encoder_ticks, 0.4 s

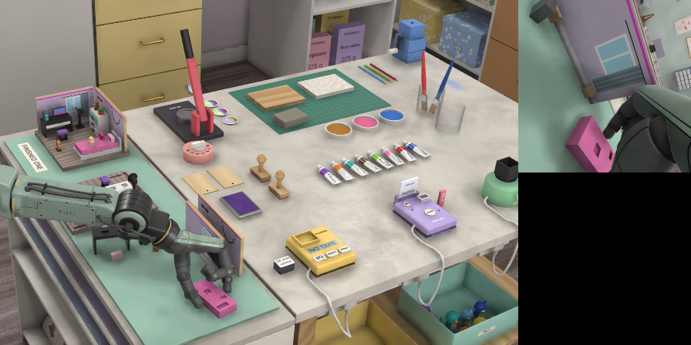R joints 21 11 73 11 -38 -58, 659 -205 791, 20 -46 -86, 93 37 2, 36, tips 19 18 148, 19 95 150, 8 52 90, -13 49 80. Torso joints 741. Camera 251 -1519 1951, 30 79 -53, 95 -32 5
2284,2178,2884,2176,1611,1385,36,19,18,148,19,95,150,8,52,90,-13,49,80,741

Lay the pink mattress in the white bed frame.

2284,2178,2883,2177,1613,1384,30,19,23,148,19,90,150,8,52,90,-13,49,79,741
